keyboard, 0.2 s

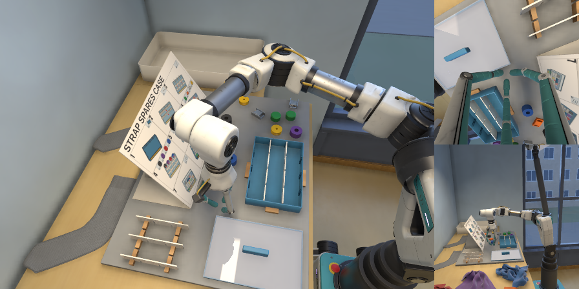R -13 726 352, 1 100 0, -44 1 90, 17, tips 0 -15 199, 13 8 199, -13 8 200. Base. Camera 816, -3 79 61, 100 3 0

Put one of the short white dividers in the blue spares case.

> a44 f1 s12 e10 l1 x1
